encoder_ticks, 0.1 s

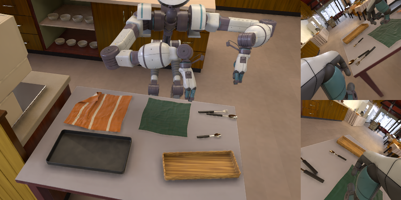R joints 121 24 -74 105 -128 94 -109, 774 74 126, 0 1 -100, 100 6 0, 14, tips 24 34 133, 26 83 135, 8 54 93. L joints 88 86 -40 129 75 -69 34, 617 379 125, 0 0 -100, -98 17 0, 12, tips 24 -35 133, 26 -81 135, 8 -54 93. Torso joints 267. Base. Camera 1760 -144 997, -74 0 -67, -1 100 2
3420,2316,1210,3242,591,3113,808,14,24,34,133,26,83,135,8,54,93,3052,3026,1595,3518,2903,1258,2440,12,24,-35,133,26,-81,135,8,-54,93,267,0,0,2048

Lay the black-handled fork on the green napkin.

3404,2277,1186,3223,562,3105,834,12,25,37,132,26,80,134,9,54,91,3052,3027,1595,3518,2903,1258,2439,13,24,-35,133,26,-82,135,8,-55,93,267,0,0,2048
